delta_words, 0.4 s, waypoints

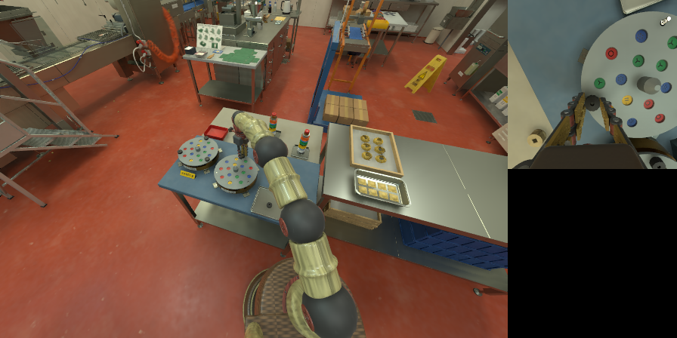R -72 816 750, 0 100 0, -58 0 -82, 30. Camera 1764, 0 79 61, 100 0 0

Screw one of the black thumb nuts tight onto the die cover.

R up 1 near 1 tipaway 1 ccw 6 open 10
